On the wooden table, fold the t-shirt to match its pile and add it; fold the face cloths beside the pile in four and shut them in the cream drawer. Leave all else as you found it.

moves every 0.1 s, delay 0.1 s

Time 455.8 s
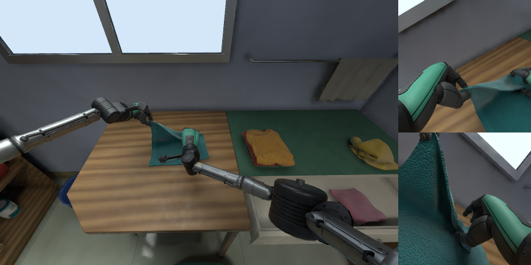C545 R488638378494576564498435576024t515519625i515575625m506543574r490540566l479539559e552585278 L450612375525595517497518402000t516461623i516447625m506455563r490457556l478458551e394557270 E500541

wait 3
Rt500501500
R502500500t500504500i500497500
R505500500t501509499i501492499m500500498r500500498l500500499
R507500499t500501500i500499500m500500501r499500500l501500500
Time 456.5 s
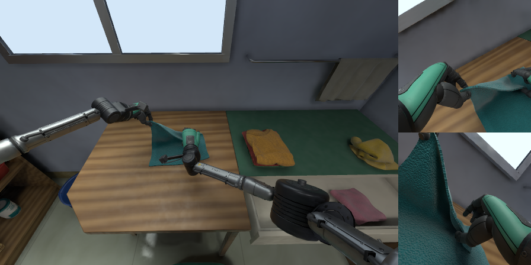C544 R488638378493576564498435576023t515521625i515574625m506543574r490540566l479539559e553585278 L450612375525595517497518402000t516461623i516447625m506455563r490457556l478458551e394557270 E500541

R507500499t501509498i501492498m500500499r500500499l500500499
R508500498t499499500i499500500m500500501r500500501l500500501
R508500498499500500500t500504499i500497499l500500501
R507500497t501513497i501488498m500500498r500500498l500500499
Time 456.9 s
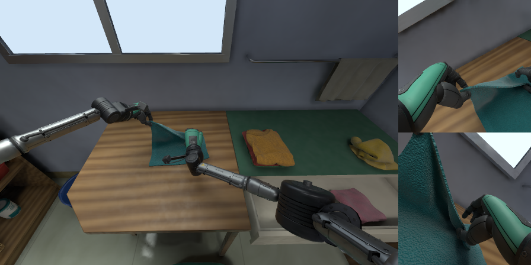C545 R492638377494576564498435576012t516528624i516567624m506543573r490540565l479539559e557586277 L450612375525595517497518402000t516461623i516447625m506455563r490457556l478458551e394557270 E500541

R507500496t500501501i500499501m500500501r500500501l501500500
R506500497i499500501r500500501
R504500498t499500500i499500500m500500501r500501500l501500500
R503500498t499497500i499501500m500501500r500501500l500500501
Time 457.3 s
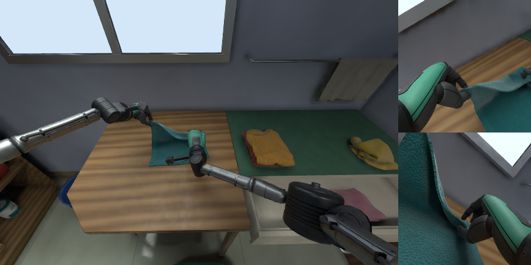C545 R494638376493577564498436577008t516531624i516565625m506543574r490540566l479539559e560586277 L450612375525595517497518402000t516461623i516447625m506455563r490457556l478458551e393557270 E500541

R501500499t500498500r499500500
Ri500502501r500499501
hold
hold
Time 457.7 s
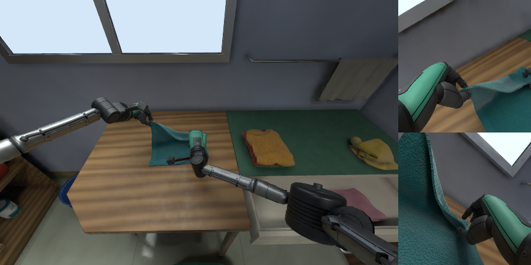C545 R495639375494577564498436577011t515528624i515566625m506544574r490540566l479539560e561587276 L450612375525595517497518402000t516461623i517447625m506455563r490457556l478458551e394557270 E500541

Rl500500499
R500500500499500500500
R500500501497499500500
R500499502494499501500t500502500i500498500r500500499
R501500502491499501500t500507499i500493499m500500499r500501498l500500499
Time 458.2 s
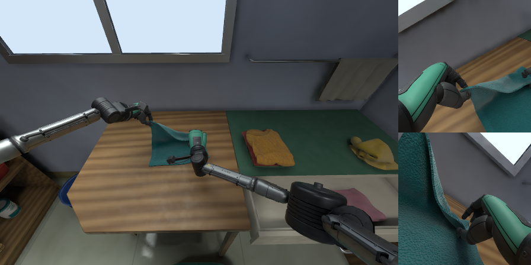C544 R495639376493579561498439579011t515528624i515566625m506544574r490540566l479539559e561586277 L450612375525595517497518402000t516461623i516447625m506455563r490457556l478458551e394557270 E500541

R501501501490499500500t500502500i500498500m500500501r500501500l501500500
R501501501490499500500t500499500i500501500m500500501l500500501
R501501501490498501500t500498500i500501500r500500501l500500501e504492507
R502501501490498501500t500504499i500494499m500500499r500500499l500500499
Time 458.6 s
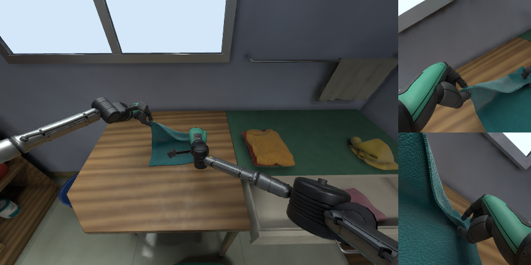C544 R495640376491587549497451587008t515531624i516563625m506544574r490541566l479539560e563585278 L450612375525595517497518402000t516461623i516447625m506455563r490457556l478458551e394557270 E500541

R502501500491498501500t500501500i500499500m500499500r500499500l501500500
R500501499493498501500t500503501i500497501
R500502497495499500500i500498501r500500501l500500501
R501502497t500503500i501496500
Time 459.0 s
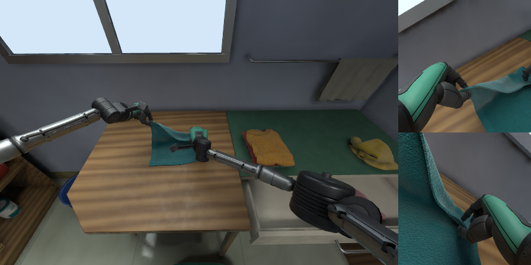C544 R495641375489592538495461592004t515533624i516560626m506543574r490540566l479539560e564582281 L450612375525595516497518402000t516461623i516447625m506455563r490457556l478458551e394557270 E500541

R501501497t500505500i501494500m500501500
Rt500505500i501494500
Ri500495500
Rt500505500i501494499
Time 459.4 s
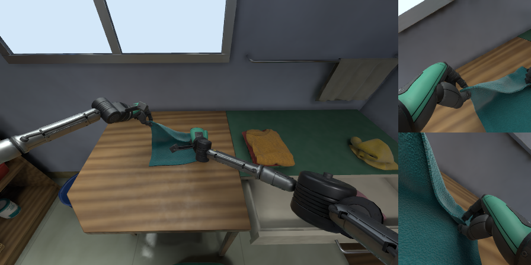C544 R496641374489592537495462593000t515537625i516555626m506544574r490540567l479539560e565582281 L450612375525595517497518402000t516461623i516447625m506455563r490457556l478458551e394557270 E500541

Rt500506500i501493498
Rt500508499
Rt500510497i501491497r500500499l500500499
Rt502523490i504477490m500500497r500500497l500500498
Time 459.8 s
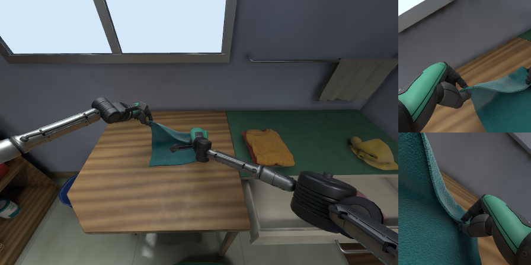C544 R496641374489592537495462593000t515538626i516554626m506544574r490540567l479539560e565582281 L450612375525595517497518402000t516461623i516447625m506455563r490457556l478458551e394557270 E500541

Rt504534482i507465481l501500497
R501497501t505538479i508462477m500500497r500500497
R502493502500499501500m500500497r500500497l501501497 L500500499
R504489502499497502500m500500497r500500497 L500501498500499501500
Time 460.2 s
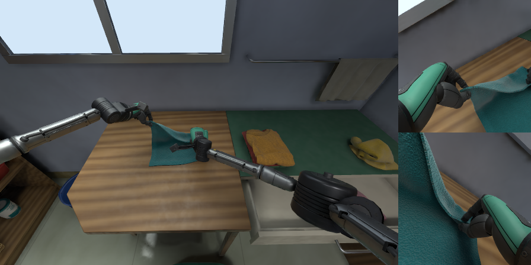C544 R496641375489592537495462593000t515540625i517552626m506544571r490540563l479539557e565582281 L450612375525595517497518402000t516461623i516447625m506455563r490457556l478458551e394557270 E500541

R506485502498497502500m500500497r500500497l500500498 L500501497501498501500
R507483502498497502500m500500497r500500497l500500498 L500502495502497501500
R506483501498497502500m500500497l500500498 L500504494
R507484500499496502500m500500497r500501497l500501498 L500506492501498501500
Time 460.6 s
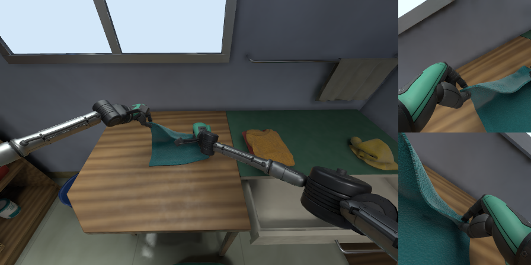C544 R498634375485593534492464593000t515540625i517552626m507544567r491540560l479540554e570579282 L450613373523595519500520402000t516461623i516447625m506455563r490457556l478458551e393558269 E500541

R508483500500496502500m500500497l500501498e517490503 L500506491503497501500
R509483499500497502500m500500497 L500507489504497501500
R509482497501496502500m500501498r499501499l500501499 L501508487505497502500
R508484496501496502500l500501499 L501510484506497502500
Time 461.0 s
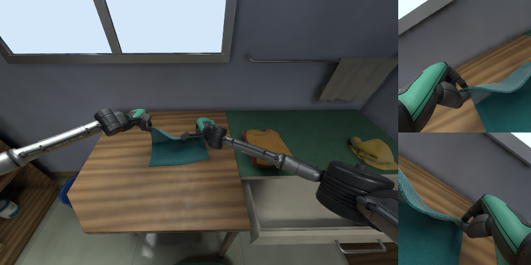C544 R502627375480592533488464593000t515540625i517552626m507544564r491541557l479541552e577576282 L450616369521595524503524403000t515461623i516447625m506455563r490457556l478458551e391560266 E500541

R507489494502497502500r499501499 L501512483506497501500
R505495493503497502500r500501499 L500512484506497501500
R504501491503497501500r500502499 L501512485506498501500
R503506489504498501500 L502511486506499500500
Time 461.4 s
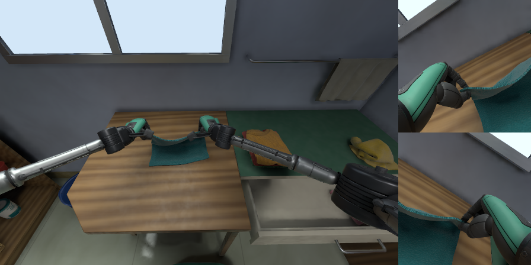C544 R504623373476590535485461591000t515540625i517552626m507545563r490542556l478542551e584575280 L450620363518593534507533406000t515461623i516447625m506455563r490457556l478458551e390564260 E500541

R502509488504499501500 L502512487506499500500
R501511487504499501500 L502513487506499501500
R502511487504499501500 L502514487505499501500
R502512488504499501500 L502514488505499500500
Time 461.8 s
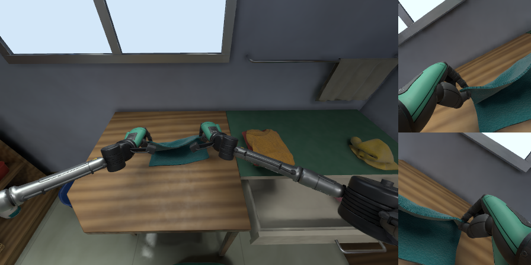C544 R505627367475588540483455588000t515540625i517552626m507545563r490543556l478542551e587579275 L451626357516589542508541409000t515461623i516447625m506455563r490457556l478458551e389569255 E500541

R502512489504499501500 L502514489506499500500
R502513489504500501500e502510489 L502514489506499501500
R502513490504500501500 L501514489505499501500e503509493
R501514491504500501500 L502515490505499501500e504509493
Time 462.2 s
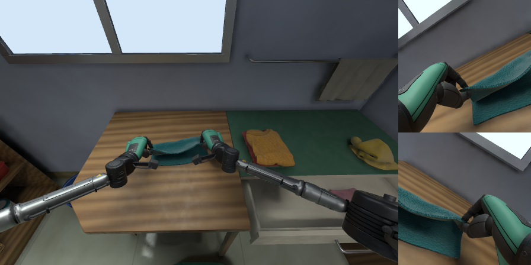C544 R506632363473585545483450585000t515540625i517552626m507545563r490543556l478542551e588584270 L452631353515586549509548413000t515461623i516446625m506455563r490457556l478458551e390574250 E500541

R501514492504500501500 L502516491505499500500e505511492
R501514492504500501500 L501515492505499500500i507533480e505511493
R501511494503500500500 L501512494504500500500
R501507496502500500500 L501507496503500501500
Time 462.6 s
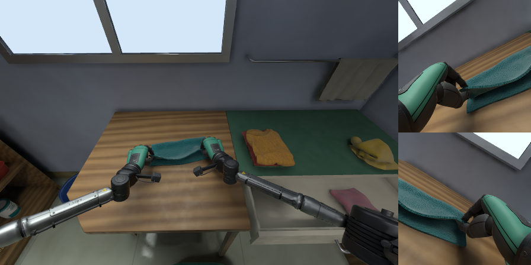C544 R506638360472582549484445582000t515540625i516552626m507545563r490543556l478542551e587588264 L452637349514583555510554416000t515461623i516446625m506455563r490457556l478458551e392578247 E500541

hold
L500500500500500500500
hold
hold
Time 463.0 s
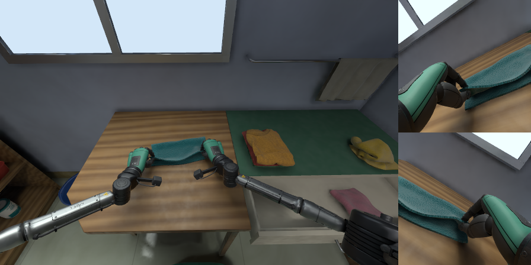C545 R506640359472582551484444581000t515540625i516552626m507545563r490543556l478542551e587590263 L452639349514581556510556417000t515461623i517446625m506455563r490457556l478458551e392579246 E500541

hold
hold
R500499500
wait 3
R501501499501500500500 L500502500501499501500
R502503498502500501500 L500504500502498501500
R502504497502500501500 L501504500503498502500
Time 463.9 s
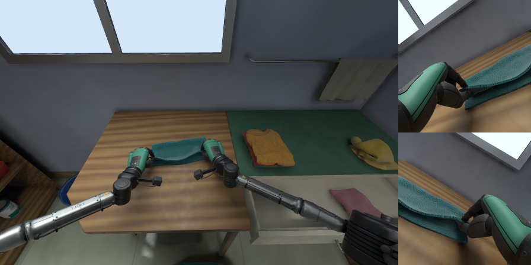C545 R507640359472581551484443581000t515540625i516552626m507545563r490543556l478542551e587590262 L452640349513581557510556418000t515461623i517446625m506455563r490457556l478458551e393579246 E500541

R501504497502500501500 L501504501
R501502498 L500503500501499501500
L500501500
R500499500
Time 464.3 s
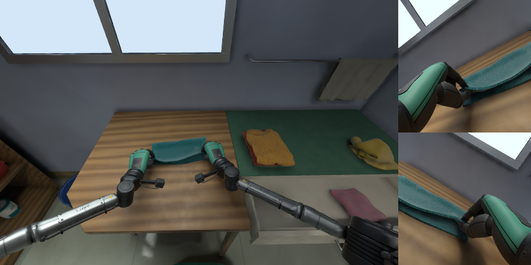C545 R507641358471580553484441580000t515540625i516553626m507545563r490543556l478542551e586592260 L452641349510580559511558420000t515461623i517446625m506455563r490457556l478458551e395581246 E500541

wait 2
Rt505536480i508463478 Li507533481
Rt503526487i505473486m500499502r500499502l500499501 Lt503476489i505524487m500500502r500501502l500501501
Rt501506496i501494496m500500506r500499504l500499503 Lt501494497i501506496m500501507r500502507l501502505
Rt500492499i499509499m500499510r500496507l501498506 Lt500507501i499493500m500501506r500502506l500501505
Rt500490500i499511499m500499509r500498508 Lt500510501i499491500m500501508l501502507
Rt500489501i499511500m500499504l500499503 Lt500511502i499491501r500500502
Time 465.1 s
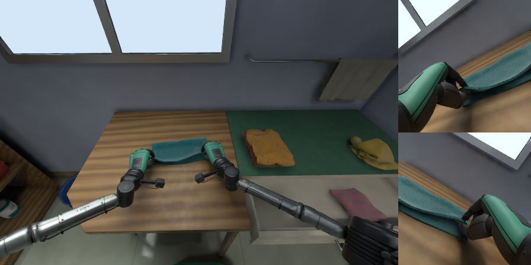C545 R507641358471580553484441580000t515539623i516555625m507544569r490541560l478540554e587592260 L452641349510580559511559420000t515461623i516444625m506456569r490459561l478460555e395582246 E500541

Rt500494501i499506501m500500502l500500502 Lt499506501i499495501r500500502
Rt500499500i499501500l500500502 Lt500501500m500500502r500500502
Rt500497500i500502500r500500501 Lt500502500i500498500r500500502
Ri500503500 Lt500503500i500497500r500500502
Rl501500501
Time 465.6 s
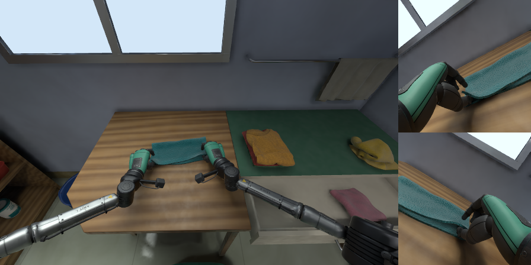C545 R507641358471580553484441580010t515529624i515564625m507544574r490540566l478539559e587592260 L452641349510580559511559420010t515470624i515436626m506457574r490459564l479461559e395582246 E500541

hold
Lr500500501
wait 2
R503499492t500498500 L499498492t500501500i500499500
R506497483t500497500i500501500 L497496483t500502500i500498500
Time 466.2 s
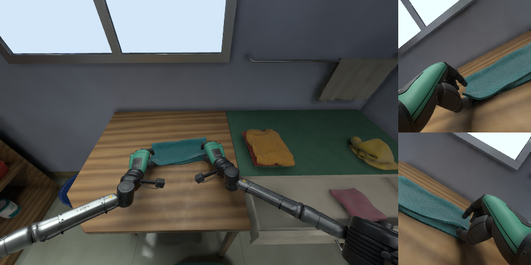C545 R507641358471580553484441580013t515527624i515567625m507544574r490540566l479539560e587592260 L452641349510580560511559420014t515473624i515433626m506457575r490460566l479461559e395582246 E500541

R509494478500500499500t500498500 L495493479499502501500
R510491478499499498500i500501500 L494491479498504501500
R511487482497497498500 L492488483495507501500
R512484486495495498500 L491486486493510501500
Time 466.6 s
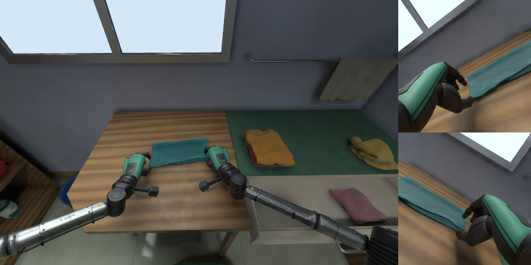C544 R511638349472581552483443580016t515525624i515568625m507544574r490540566l479539560e593590256 L450638340512581557507557418016t515475624i515432626m506457575r490460566l479461559e389577242 E500541

R513481489494494497500 L490482489492511501500
R513479490494494497500 L490481491491511502500
R513477491494495497500 L491480495491512502500
R514478492495495497500e522469507 L492481498492512502500
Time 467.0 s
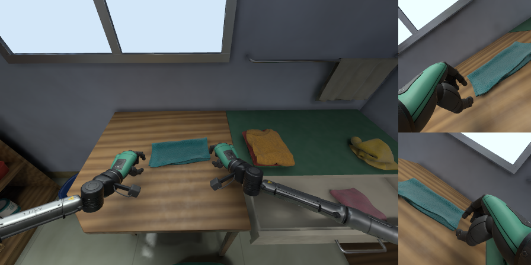C545 R517630343472586543474450583016t515525624i515568625m507544574r490540566l479539560e604581256 L446631335518588544491546412016t515475624i515431626m506457575r490460566l479461559e381564239 E500541

R515477493495494497500 L492481500493512503500
R515477494495494497500 L493481501494511503500
R515476494496495497500 L493481501494511504500
R516475494496495497500 L493481502495511504500
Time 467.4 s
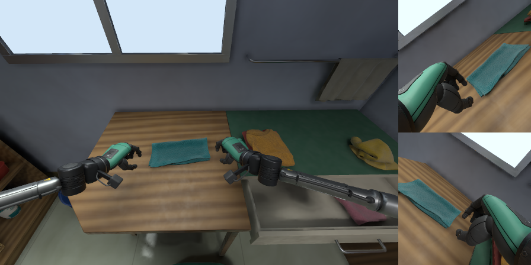C545 R523620340473590535465457583016t515525624i515568625m507544574r490540566l479539560e613568258 L443623334520593532474537411016t515475624i515431626m506457575r490460566l479461559e377552239 E500541

R516476495496495497500 L494481502495511503500
R515478496497495497500 L494482502495510503500
R515477497497495497500 L495482504495510504500
R516476497496495497500 L496482504495510504500
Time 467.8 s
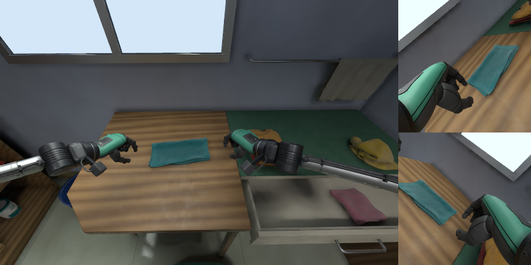C544 R530610337475592529458463583016t515525624i515568625m507544574r490540566l479539560e620557256 L440615335519596523459529414016t515475624i515431626m506457575r490460566l479461559e375544240 E500541

R515477498496496498500 L497483504495510503500e500490506
R512481498497496498500 L498486503496508502500
R508487499 L499490503498506501500
R504493500499499499500 L500496501
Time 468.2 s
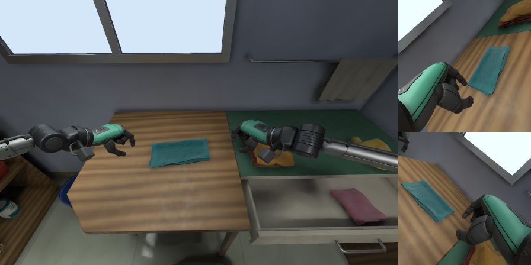C544 R536601336477594523451468581016t515525624i515568625m507544574r490540566l479539560e624547254 L439609337517597515447522418016t515475624i515431626m506457575r490460566l479461559e375540242 E500541

hold
hold
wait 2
Lt500501500i500498500
Lt500508501i500490501m499500507r500501504l500500501
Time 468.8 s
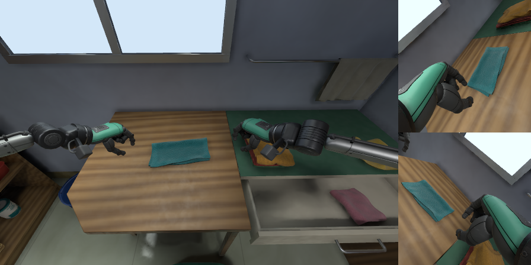C544 R536600336477595522451469581016t515525624i515568625m507544574r490540566l479539560e624546253 L439608337517597514445521419016t515475624i515431626m506457575r490460566l479461559e375540242 E500541

Lt500521502i501479502m498488532r499500521l501502513
Lt501528500i502473500m497459547r497477548l499492536
Lt501528498i502475497m498446540r496450551l494461547
Lt500519497i505483497m500454519r498437532l491440531
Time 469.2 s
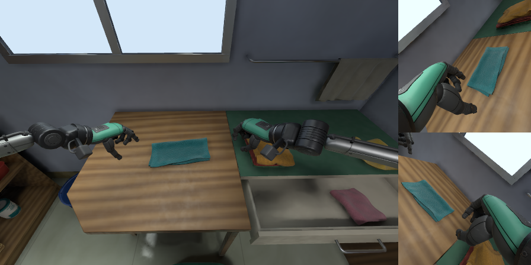C544 R536600336477595522451469581016t515525624i515568625m507544574r490540566l479539560e624546253 L439608337517597514446521419063t515498626i517407627m504434616r489452603l479461585e376540242 E500541

Lm501472503r500454508l493448509
Lm500487500r501482499l498472495
Lr501492498l501489495
Lr500496499l501493496
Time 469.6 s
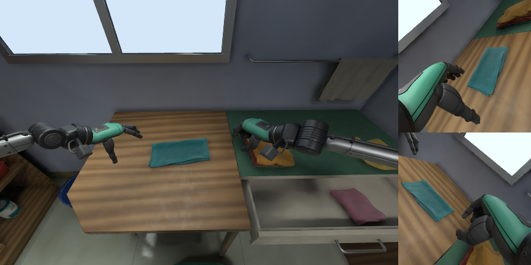C544 R536600336477595522451469581016t515525624i515568625m507544574r490540566l479539560e624546253 L439608337517597514445521419096t515512623i521394624m504395625r487397622l471402605e376540242 E500541

Lm500499500l501497498
L501500501500501500500t500498501i500501501m500501500r500501500l501500501
L507500505499504501500t500498501
R500500500 L515502509499508503500t500496501i500505501m500503500r500503500l500500501
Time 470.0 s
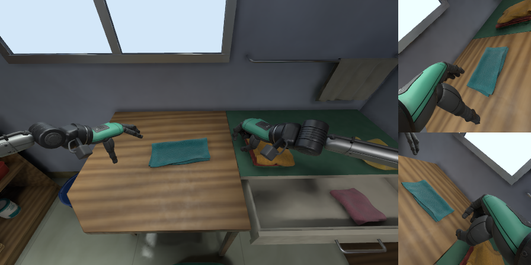C544 R536600336477595522451469581016t515525624i515568625m507544574r490540566l479539560e624546253 L439608337517598514444521420096t515512623i521394624m504394625r488394622l472398603e376540243 E500541

L521504514499512504500t500495502i500502501m500502500r500503500l500501501
L524506517499514504500t500485503i500506501m500506500r500506500l500503502
L526508517499514504500t500496500i500500499m500504500l500502501
L526510516500514504500i500499499m500505500r500505500l500504502
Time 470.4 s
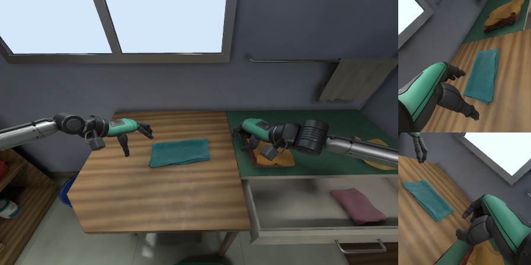C544 R536600336477595522451469581016t515525624i515568625m507544574r490540566l479539560e624546253 L448610343514599509430516431086t515502626i521404627m504399625r488400622l472400605e379543253 E500541

L525510516500515504500t500503499m500505500r500504500
L525511515499515504500t500497500i500499498r500505500l500502501
L525512515499515504500t500495499i500502498m500505500r500505500l500503501
L525513515500514504500t500498499i500504498m500505500r500504500l500503501e526508529
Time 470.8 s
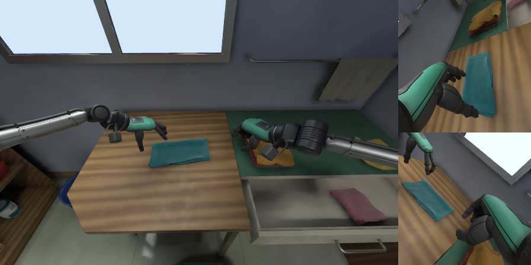C544 R536600336477595522451469581016t515525624i515568625m507544574r490540566l479539560e624546253 L459616350509599505415510448081t515501625i521405627m504405625r488405621l472403606e388548267 E500541

L525515515500513503500t500499499i500500499l500502501
L525516515499512503500t500497500i501500500m500501500r500502500l500502501
L526519515499511503500t500488501i500505501m500502500
L526521515500511503500t500498500i500503500l500499500
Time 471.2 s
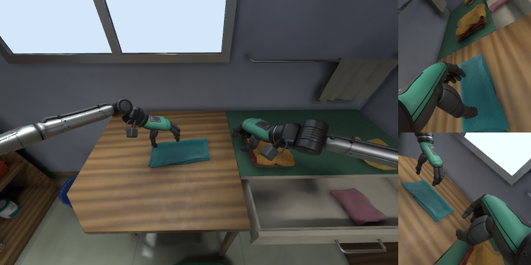C545 R536600336477595522451469581016t515525624i515568625m507544574r490540566l479539560e624546253 L470622356505600502406506466075t515497624i521407625m504409625r488409621l472406608e401553279 E500541

L523523514500511504500t500496500i500502500l500501501
L520524512500510503500t501492500i500504500m500504500r500501500l500502501
L515526508500508502500t500501500i500499500m500501500
L510527504500506502500t500504500i500500499
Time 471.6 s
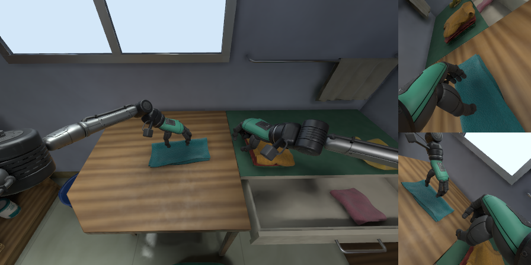C545 R536600336477595522451469581016t515525624i515568625m507544574r490540566l479539560e624546253 L479633362501600500402501481062t515489625i521412626m504412625r488410621l472408608e418559288 E500541

L506523502i500498500
L503517501m500499500
L500510500
L500503500
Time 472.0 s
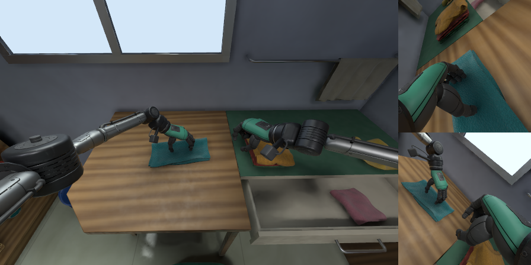C545 R536600336477595522451469581016t515525624i515568625m507544574r490540566l479539560e624546253 L482642363500600500401500485069t515495625i521410626m504411625r488410621l472408608e429564290 E500541

hold
Li500499500m500501500r500502500l500502501
Lt500494500i500502500m500502500r500505500l500504501
L500501500t501488500i500506500m500504500
L500500500t501485499i500507500m500504499l500503500
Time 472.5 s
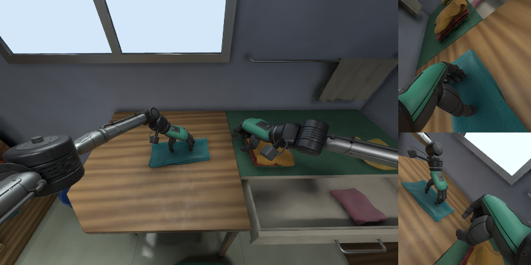C545 R536600336477595522451469581016t515525624i515568625m507544574r490540566l479539560e624546253 L482642363500600500401500485066t515492625i521411626m504412625r488413621l472412609e430564290 E500541

Lt501487499i500508500m500506500r500504500l500504500
Lt500489498i500509499m500508499r500507500l500507500
Lt500490498i500510499m500509500r500509500l500508500
Lt500491498i500509499m500509499r500510500l500509500
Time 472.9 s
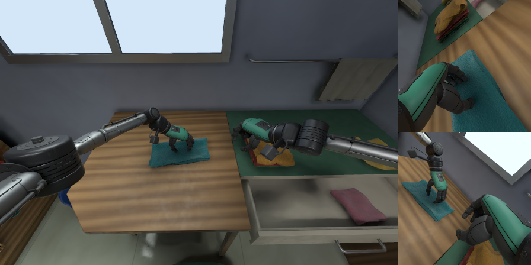C545 R536600336477595522451469581016t515525624i515568625m507544574r490540566l479539560e624546253 L482642363500600500401500485041t516476624i521422625m504420625r488419621l472418610e430564290 E500541

Lt499513501i500495500m500497500r500497500l500496500
Lt499522502i500487501m500489501r500488500l500488500
Lt499523502i500485501m500486501r500486500l500486499
Li500491500r500491500
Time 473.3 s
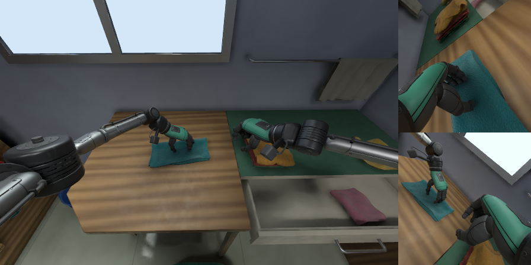C545 R536600336477595522451469581016t515525624i515568625m507544574r490540566l479539560e624546253 L482642363500600500401500485056t515488625i521417626m504417625r488416622l472413610e430564290 E500541

hold
hold
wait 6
L500501500
L500503500
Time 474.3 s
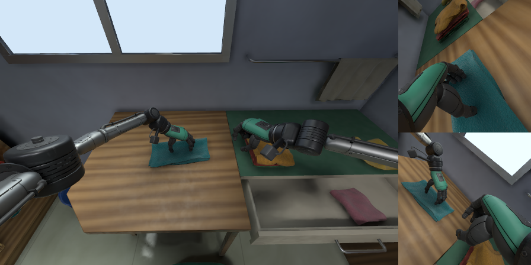C545 R536600336477595522451469581016t515525624i515568625m507544574r490540566l479539560e624546253 L482642363500600500401500485070t515496625i521411625m504411625r488410622l472409609e430564290 E500541

L500504499
L500503499
L500504500
hold
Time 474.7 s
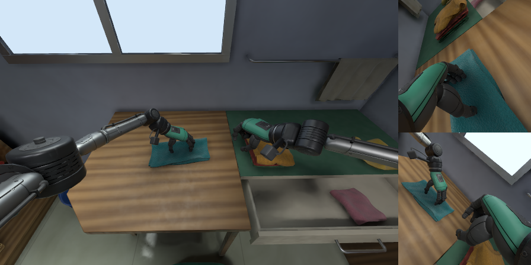C544 R536600336477595522451469581016t515525624i515568625m507544574r490540566l479539560e624546253 L482643363500600501401500485070t515496625i521411625m504411625r488410622l472409609e430565290 E500541

Lt500499499m500499500
Lt500498500i500502500m500502500r500503500l500502501
L500504499t500493500i500504500r500506500l500506501
Lt501478499i500513500m500507500r500507500l500507501
Lt502466496i499519499m500510499r500506500l500505500
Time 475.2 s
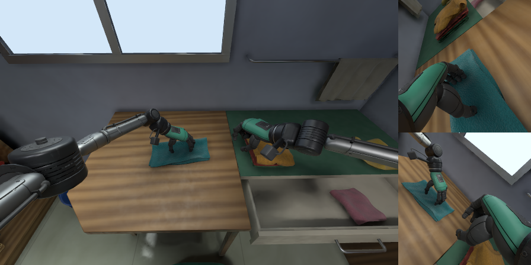C544 R536600336477595522451469581016t515525624i515568625m507544574r490540566l479539560e624546253 L482643363500600501401500485067t515494624i521413625m504413625r488414622l472413610e431565290 E500541

Lt502467494i499520498m500512499r500506500l500504499
Lt502480495i500516498m500513499r500510500l500509499
Lt500493498m500510500r500510500l500509500
Lt499506502i500501500m500503501r500505500l500504500
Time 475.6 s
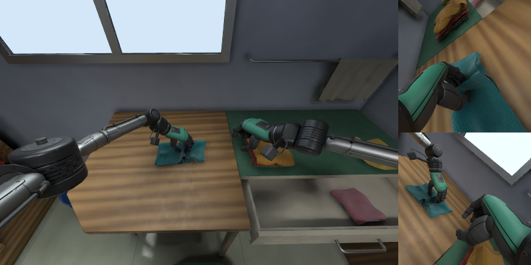C544 R536600336477595522451469581016t515525624i515568625m507544574r490540566l479539560e624546253 L482644363500600501401501485016t517461620i521432624m504427624r488424622l472422609e431565290 E500541

Lt498518504i500491501m500494501r500496500l500496500
Lt498524504i500486501m500490501r500492500l501493500
L499503499t499523503i500486501m500490501r500492500
Lt500518501i500488501m500492501l500496500
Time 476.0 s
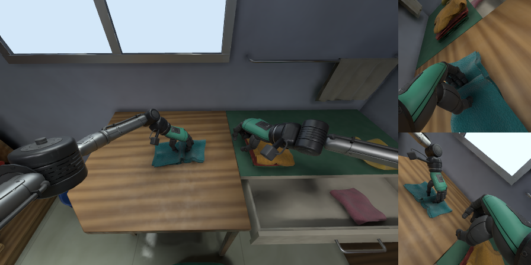C544 R536600336477595522451469581016t515525624i515568625m507544574r490540566l479539560e624546253 L482644363500600501401500485039t515478624i521425625m504423624r488421622l473419609e431565290 E500541

Lt500513500i501491501m500494501r500498500
Lt501510500
Lt500499500i500501500m500501501r500503500l500503500
Lt501490500i500504500m500501500r500505500l500505500
